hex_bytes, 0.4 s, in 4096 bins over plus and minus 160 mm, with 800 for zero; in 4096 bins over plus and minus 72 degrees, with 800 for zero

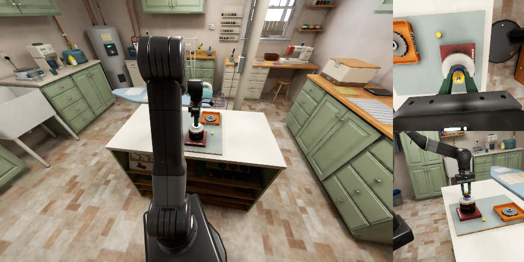R -1 504 642, 0 100 0, -12 0 -99, 28. Camera 669, 0 67 74, 100 0 0

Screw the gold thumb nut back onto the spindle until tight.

8018058028017FED5AFED
